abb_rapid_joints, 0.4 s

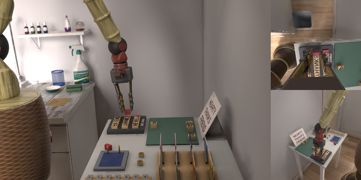R joints -13 21 36 97 -6 22 -48, 550 111 72, 7 -3 -100, 92 -39 8, 26. Torso joints 238. Base. Camera 178 -1300 550, 27 92 -27, 95 -30 -6
MoveAbsJ [-13.3,21.1,36.0,97.0,-6.4,22.2,-48.0], vmax, fine, tool0;
g_MoveTo 25.6;
Set_torso [238.1];
Set_base [0.0,0.0,0.0];

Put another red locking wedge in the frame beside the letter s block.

MoveAbsJ [-12.9,22.3,36.8,96.5,-6.7,20.6,-48.0], vmax, fine, tool0;
g_MoveTo 23.4;
Set_base [0.2,0.1,0.0];
